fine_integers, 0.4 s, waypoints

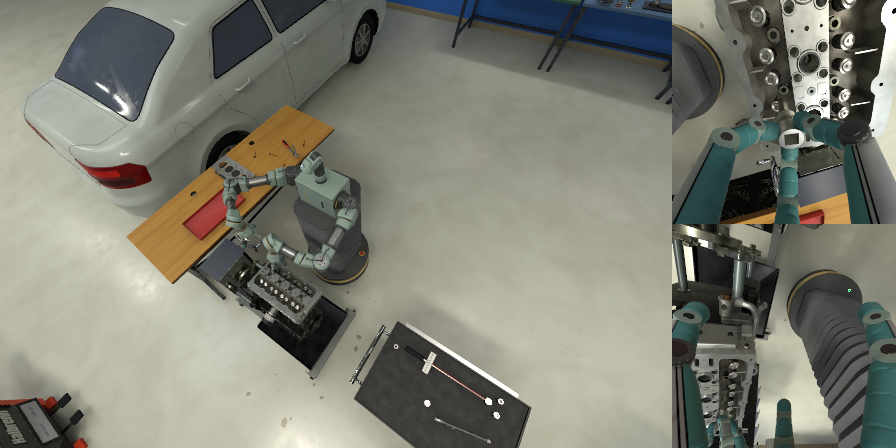R 465 -230 1024, -12 8 -99, -96 25 14, 142, tips 0 -82 146, 71 41 147, -71 41 147. L 520 -4 997, 20 0 -98, 92 34 19, 16, tips 0 19 147, 4 -9 143, -18 -3 146. Base. Camera 748 730 2515, -36 -34 -87, -57 82 -9
46459,-22968,102427,18803,-24489,-2211,14210,0,-8241,14627,7110,4087,14706,-7123,4123,14697,52049,-434,99682,17011,24344,1665,1551,0,1886,14704,446,-946,14349,-1766,-323,14616,0,0,0

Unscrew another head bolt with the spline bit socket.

46452,-22891,102450,18803,-24486,-2206,14210,0,-8242,14653,7031,4046,14713,-7119,4124,14700,52081,48,98125,16402,23360,1935,2982,-100,-1721,12202,-1418,1921,12019,2258,1523,11103,-7,5,3
